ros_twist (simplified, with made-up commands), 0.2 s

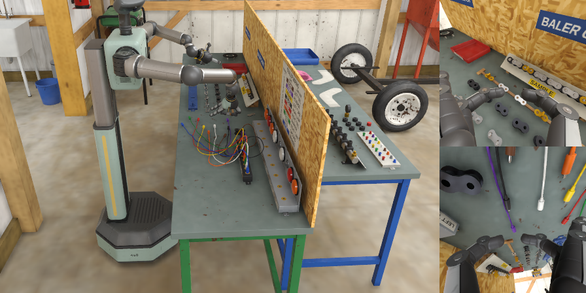R 599 -45 87, -4 46 -89, -99 10 10, 25, tips 0 -23 129, 23 100 131, 0 20 131, -23 100 131. L 562 517 226, 73 50 -47, 57 -82 1, 25, tips 0 23 129, 23 -102 129, 0 -20 131, -23 -103 129. Base. Camera 429 -2123 1057, 5 87 -49, 100 -6 0

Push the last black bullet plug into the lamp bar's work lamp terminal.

right_twist: {linear: {x: 0.000, y: 0.001, z: -0.048}, angular: {x: 0.02, y: -0.04, z: 0.05}}
right_gripper: {position: 0.026}
right_thumb: {thumb_x: 0.000, thumb_y: 0.000, thumb_z: 0.000}
right_index: {index_x: 0.000, index_y: 0.000, index_z: 0.000}
right_middle: {middle_x: 0.000, middle_y: 0.000, middle_z: 0.000}
right_ring: {ring_x: 0.000, ring_y: 0.000, ring_z: 0.000}
left_twist: {linear: {x: 0.000, y: 0.000, z: 0.000}, angular: {x: 0.00, y: 0.00, z: 0.00}}
left_gripper: {position: 0.025}
left_thumb: {thumb_x: 0.000, thumb_y: 0.000, thumb_z: 0.000}
left_index: {index_x: 0.000, index_y: 0.000, index_z: 0.000}
left_middle: {middle_x: 0.000, middle_y: 0.000, middle_z: 0.000}
left_ring: {ring_x: 0.000, ring_y: 0.000, ring_z: 0.000}
cmd_vel: {linear: {x: 0.000, y: 0.000}, angular: {z: 0.00}}
